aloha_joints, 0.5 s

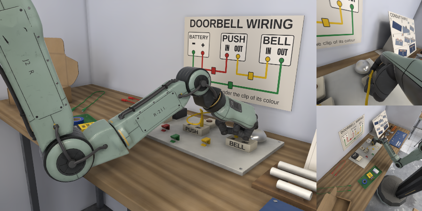R joints 20 8 110 -5 -70 45, 645 -180 44, 42 23 -88, 55 -83 5, 0, tips 21 43 128, 24 69 131, 8 54 76, -13 52 68. Torso joints 641. Camera -110 -547 377, 71 65 -29, 67 -74 0
[0.346, 0.131, 1.918, -0.081, -1.219, 0.794, 0.00, 0.021, 0.043, 0.128, 0.024, 0.069, 0.131, 0.008, 0.054, 0.076, -0.013, 0.052, 0.068, 0.641]

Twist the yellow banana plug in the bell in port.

[0.168, 0.161, 1.869, -0.511, -1.363, 1.318, 0.00, 0.026, 0.063, 0.116, 0.029, 0.048, 0.117, 0.008, 0.055, 0.076, -0.013, 0.052, 0.068, 0.641]
